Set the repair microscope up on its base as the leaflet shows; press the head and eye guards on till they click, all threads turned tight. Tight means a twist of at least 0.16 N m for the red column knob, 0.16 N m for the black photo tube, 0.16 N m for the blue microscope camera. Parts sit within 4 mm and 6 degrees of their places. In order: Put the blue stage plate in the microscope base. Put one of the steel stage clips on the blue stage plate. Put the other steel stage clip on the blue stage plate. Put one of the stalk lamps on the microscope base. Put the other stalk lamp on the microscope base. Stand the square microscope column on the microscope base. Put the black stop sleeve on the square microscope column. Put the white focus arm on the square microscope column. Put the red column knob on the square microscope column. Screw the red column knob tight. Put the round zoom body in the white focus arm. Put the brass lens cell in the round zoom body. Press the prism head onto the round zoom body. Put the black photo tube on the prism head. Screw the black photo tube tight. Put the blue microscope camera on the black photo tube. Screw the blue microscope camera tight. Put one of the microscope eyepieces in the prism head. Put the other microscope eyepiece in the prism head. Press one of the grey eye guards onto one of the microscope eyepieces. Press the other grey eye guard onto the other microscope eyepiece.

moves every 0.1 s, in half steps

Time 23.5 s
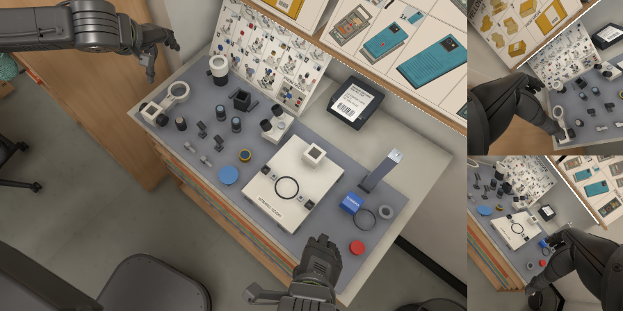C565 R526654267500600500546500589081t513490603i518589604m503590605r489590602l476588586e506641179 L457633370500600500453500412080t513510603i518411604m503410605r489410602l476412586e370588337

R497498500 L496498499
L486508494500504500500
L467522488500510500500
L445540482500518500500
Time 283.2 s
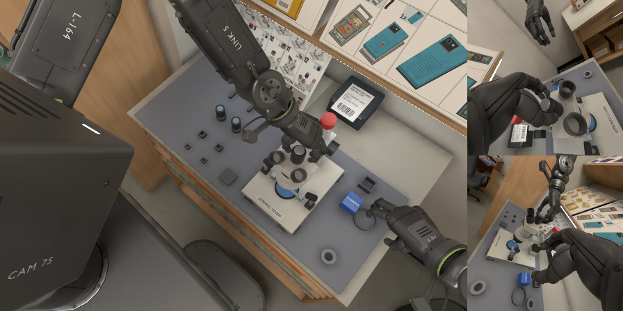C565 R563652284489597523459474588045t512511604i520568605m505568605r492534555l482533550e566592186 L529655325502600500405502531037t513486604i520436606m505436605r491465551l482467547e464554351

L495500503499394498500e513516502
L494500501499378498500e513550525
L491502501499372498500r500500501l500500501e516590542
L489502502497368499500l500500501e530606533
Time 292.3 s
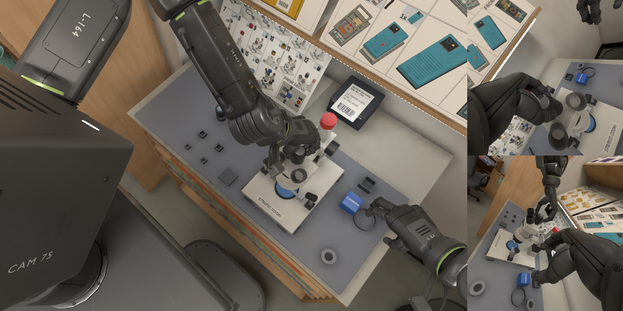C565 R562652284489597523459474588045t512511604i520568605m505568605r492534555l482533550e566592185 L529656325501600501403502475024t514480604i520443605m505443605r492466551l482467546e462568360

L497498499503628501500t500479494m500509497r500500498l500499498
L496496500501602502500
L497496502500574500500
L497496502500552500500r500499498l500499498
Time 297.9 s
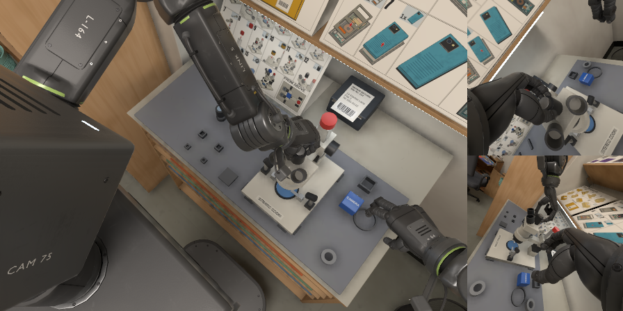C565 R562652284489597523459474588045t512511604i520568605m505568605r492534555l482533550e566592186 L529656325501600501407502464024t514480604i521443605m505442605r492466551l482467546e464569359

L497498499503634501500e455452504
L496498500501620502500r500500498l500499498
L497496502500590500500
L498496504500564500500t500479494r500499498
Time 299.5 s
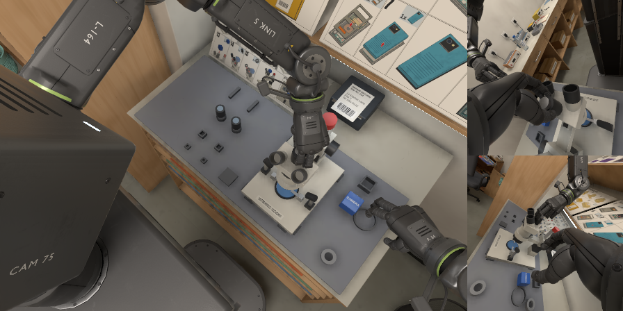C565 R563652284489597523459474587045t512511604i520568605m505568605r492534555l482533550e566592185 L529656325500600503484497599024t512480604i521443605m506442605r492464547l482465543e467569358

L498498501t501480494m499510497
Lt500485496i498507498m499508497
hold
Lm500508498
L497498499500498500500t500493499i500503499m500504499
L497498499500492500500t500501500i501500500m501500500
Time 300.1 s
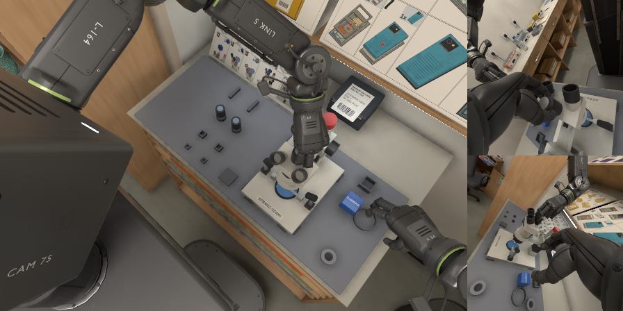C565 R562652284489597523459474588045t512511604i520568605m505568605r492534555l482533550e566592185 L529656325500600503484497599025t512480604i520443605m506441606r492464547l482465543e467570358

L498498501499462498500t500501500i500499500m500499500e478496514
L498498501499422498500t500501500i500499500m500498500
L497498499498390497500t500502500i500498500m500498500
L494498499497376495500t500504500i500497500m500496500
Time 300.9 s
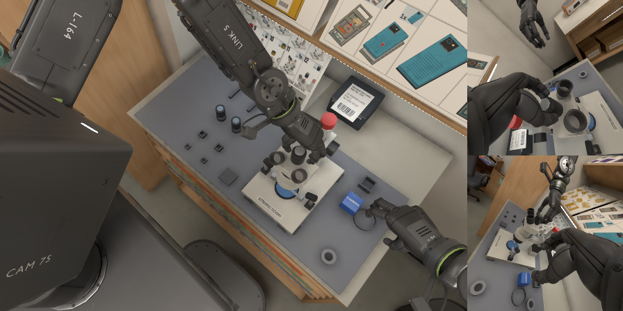C565 R563652284489597523459474587045t512511604i520568605m505568605r492534555l482533550e566592185 L529655324502600500407501537038t513486604i520436605m506436606r492465551l482466546e464554352

L494502506498388497500t500499500r500499503e520498483
L493502504499376498500r500500502l501500501e517530508
L491502501499370498500l500500501e519568531
L488502500498370501500r500502502l501501502e528596534
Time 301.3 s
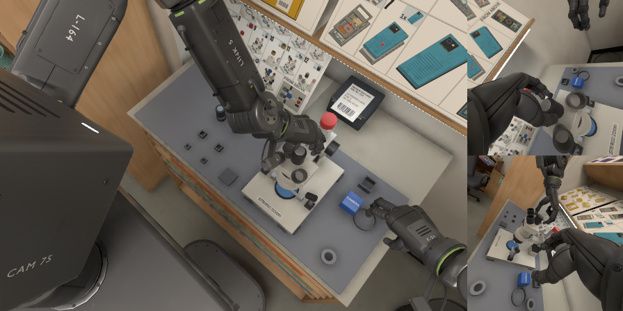C565 R562652284489597523459474588045t512511604i520568605m505568605r492534555l482533550e566592186 L530655325504600500405504469038t512486605i520435605m506436606r492465554l482466548e466557352

L490502499498370501500r500501501l500500501e548580506
L492500498497368499500e567550468
L495500496498368497500l500500501e577522439
L497498495498368497500e576502421
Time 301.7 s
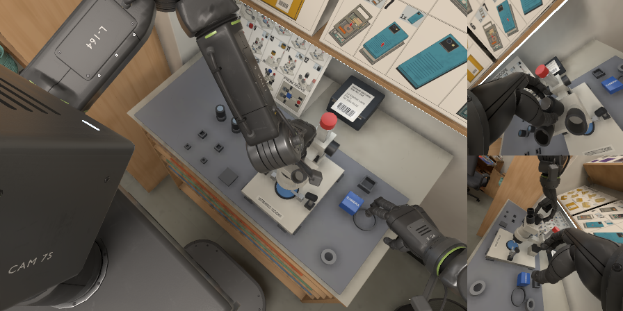C565 R563652284489597523459474588045t512511604i520568605m505568605r492534555l482533550e566592186 L529656326504600501454502411037t513486605i520435605m506436606r492466555l482467549e476567349

L497498495498370497500e570488408
L497498495499398498500e552486424
L500498496499440498500
hold
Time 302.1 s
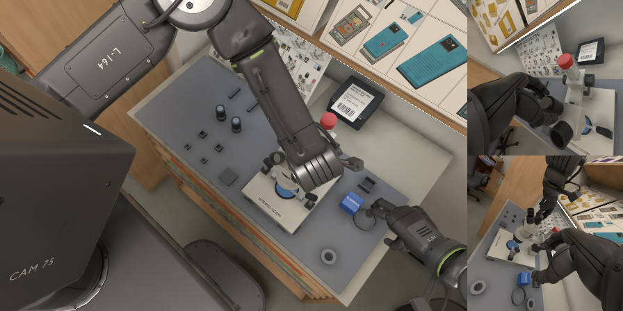C565 R563652284489597523459474588045t512511604i520568605m505568605r492534555l482533550e566592186 L529656325504600503513502401037t513486605i520435605m506436606r492466555l482467550e484565337

hold
hold
hold
L496498498500502500500t500496500i500504500m499505500
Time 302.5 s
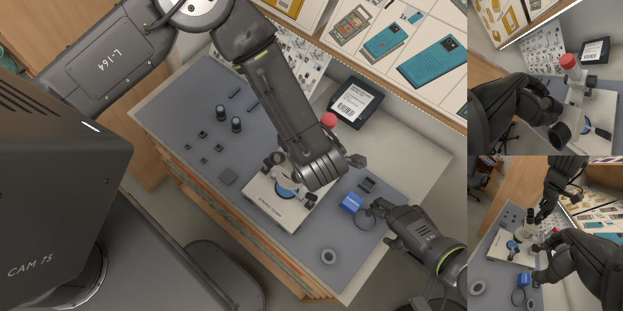C565 R562652284489597523459474588045t512511604i520568605m505568605r492534555l482533550e566592186 L529656325504600502516502401037t513486605i520435605m506436606r492466555l482467550e485565337

L497498499500504500500t500495500i500505500m499506500
L496498500500506500500t500495500i500505500m500506500
L496500500500512500500t500496500i500505500m500506500
L496500500501548502500t500501500i500505500m500501499e482512532
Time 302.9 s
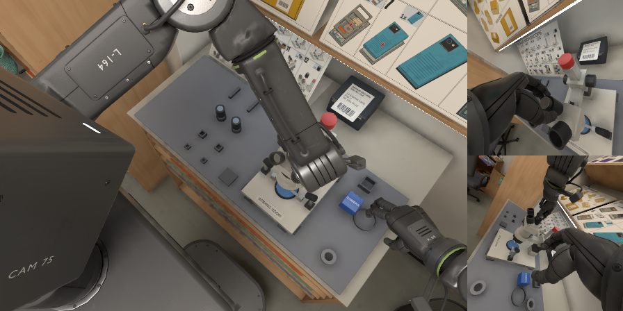C565 R563652284489597523459474588045t512511604i520568605m505568605r492534555l482533550e566592186 L529656325504600502513502401028t513482605i520441605m505441606r492466555l482467550e484565337

L498500501503586501500t500499500i500501500m500502499e463514558
L498500501504616502500t500491498i500503499m500505498l500500499
L497498499504628502500t501482495i499506498m500508497r500500498l500500498e437496569
L495498496502632503500t501477493i499509497m500510496l501500498e420514584
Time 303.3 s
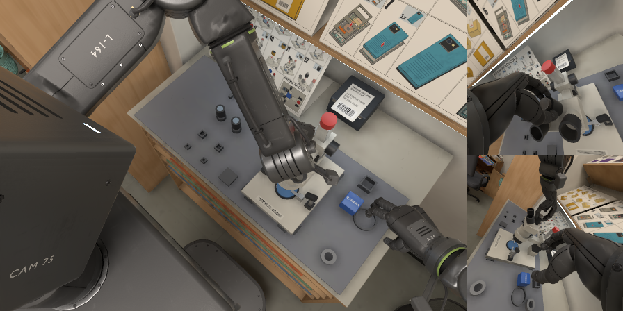C565 R563652284489597523459474587045t512511604i520568605m505568605r492534555l482533550e566592186 L529656325504600502466503406027t514482605i520443605m505443605r492466555l482467550e477565347

L494498499502632503500i499508498r500500497l501500498e402534597
L496498500501632502500t500479494i499509498m500511496l501500498
L496498500503632501500r500500498e415498557
L496498500503634501500t499479494r500500498l500500498e443462518
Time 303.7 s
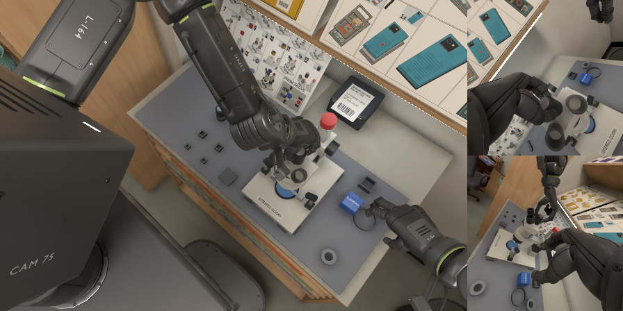C565 R562652284489597523459474588045t512511604i520568605m505568605r492534555l482533550e566592185 L529656325502600501410502457024t514480604i520443605m505443605r492466552l483467547e462568360

L496498500503628501500r500500498l500500498
L497496502501604502500
L497496502501576502500r500500498l500500498
L497496502501554502500
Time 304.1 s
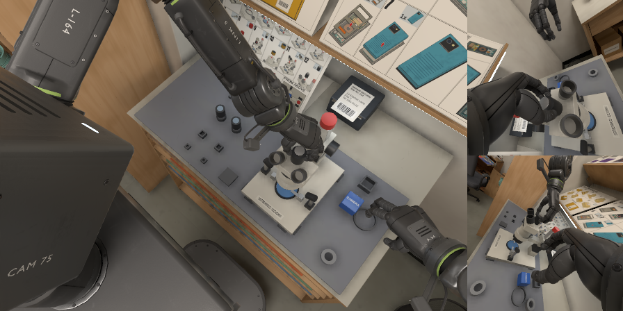C565 R563652284489597523459474588045t512511604i520568605m505568605r492534555l482533550e566592185 L529656325501600501403501524024t514480604i520443605m505442605r492467550l482467545e460559357

L497496502500546500500
L498496501500542500500e522482475
L498498501500544500500t499481495i499507498m499510497r499499499l500499499
L497498499502566503500t499480494i499508498m499511497e518512496
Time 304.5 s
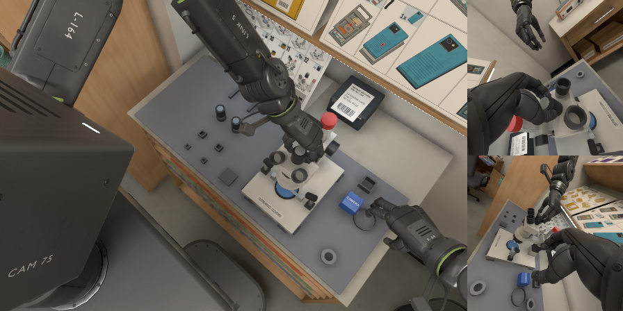C565 R562652284489597523459474587045t512511604i520568605m505568605r492534555l482533550e566592186 L529656325502600501415501553024t514480604i520443605m505442605r492466548l482467544e463556353

L497498499502594503500t499479493e516536511
L497498499503616505500m500511496r500499499l500499499e517566525
L495500503505624504500e519588531
L495500508505596504500e517578525
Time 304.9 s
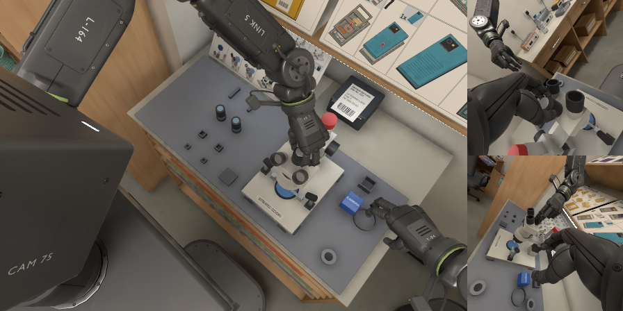C565 R563652284489597523459474588045t512511604i520568605m505568605r492534555l482533550e566592185 L529656324501600501453499588024t513480604i520444605m505443606r491465547l482465543e466564356

L495500508504554502500
hold
Lt499480494r500499500
Lt498485496i499506498m500509497
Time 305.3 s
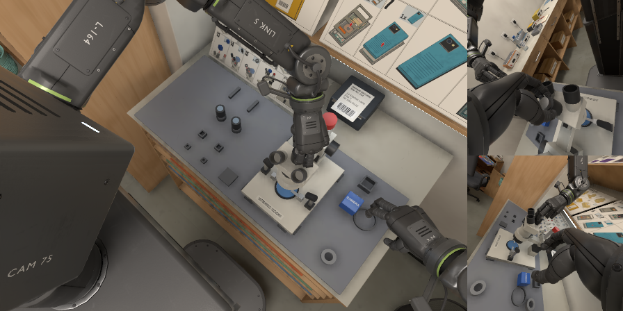C565 R563652284489597523459474587045t512511604i520568605m505568605r492534555l482533550e566592185 L528656325500600503484497599024t514480604i520443605m505442606r492465547l482465543e467570358

Lt498486496i499505498
L500498500500498500500t498491498i499503499m500505498
L499498498500494500500t500498500i500501500m500501500
L497498499500476500500t500501500i500500501m500499500r500501500e484504512
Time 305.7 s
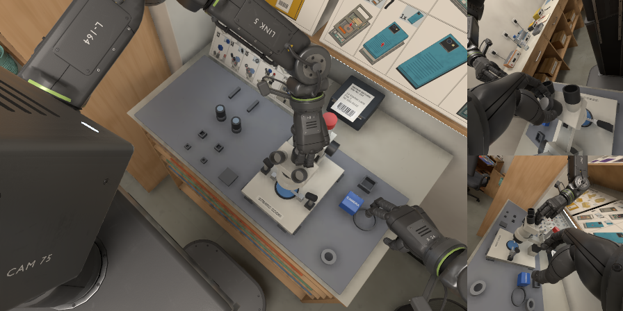C565 R562652284489597523459474588045t512511604i520568605m505568605r492534555l482533550e566592186 L529656325500600503482497598026t513481605i520443605m505441606r492464547l482465543e467570358

L497498499499438498500t500501500i500499500m500499500
L498500501498402497500t500501500i500498500m500498500
L497498499497380495500t500502500i500497500m500497500
L494498499497378495500t500505500i500494500m500495500r500500502l500501502
